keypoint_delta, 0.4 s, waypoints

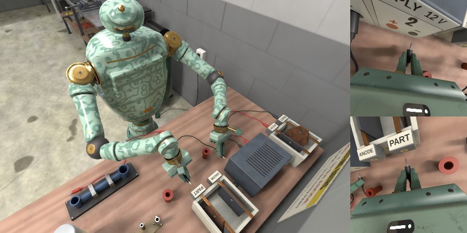R 49 753 309, 38 89 -26, -78 15 -61, 12. L 229 795 452, 8 87 -48, -77 -26 -59, 13. Base. Camera 842, 0 76 66, 100 0 0

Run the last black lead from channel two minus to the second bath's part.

R512500484490502492510498508 L514499484512505509492499495 B500500500
